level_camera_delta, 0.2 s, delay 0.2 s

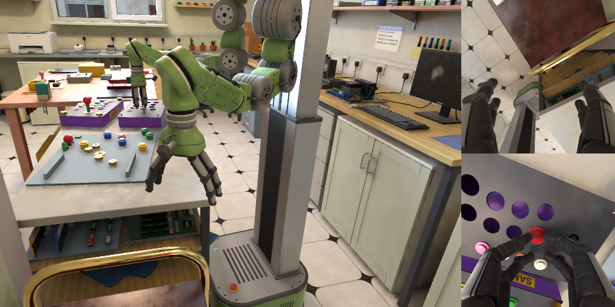R -421 415 1466, 0 100 0, 43 0 -90, 17, tips 19 -16 146, 18 17 147, -18 17 147, -18 -14 147. L -91 356 593, 0 100 0, -95 0 31, 126, tips 18 74 147, 18 -74 147, -18 -74 147, -18 74 147. Base. Camera 494, 1 41 91, 100 -3 0

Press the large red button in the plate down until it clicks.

R497509499500500500492t500504500i500495500m500495500r500502500 L500500500 B500500500
